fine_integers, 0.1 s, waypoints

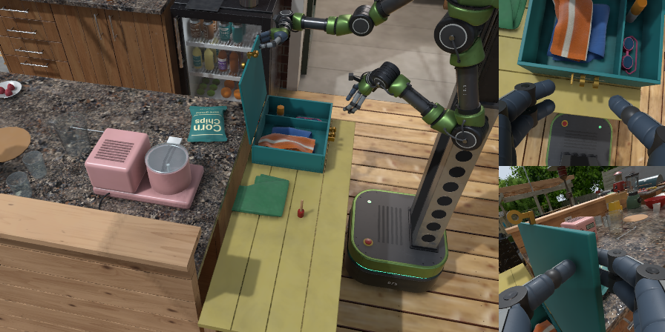R 755 -112 366, 61 79 -5, 78 -61 -16, 14, tips 0 -15 145, 12 16 146, -12 16 146. L 361 76 260, 47 0 -88, 3 -100 2, 56, tips 0 37 146, 12 -36 147, -12 -36 147. Base. Camera 447 1648 1472, 14 -68 -72, -98 -19 -1
75509,-11200,36570,-17452,-6970,-15283,1385,0,-1525,14499,1152,1553,14625,-1152,1587,14589,36095,7600,26022,30397,527,7601,5551,0,3702,14556,1151,-3561,14653,-1151,-3557,14691,0,0,0

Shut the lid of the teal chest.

74575,-11193,36678,-17457,-7384,-15558,1462,0,-1587,14491,1151,1559,14630,-1152,1489,14584,36047,7581,26077,30350,591,7607,5572,0,3679,14558,1152,-3547,14657,-1151,-3546,14698,-14,33,-1
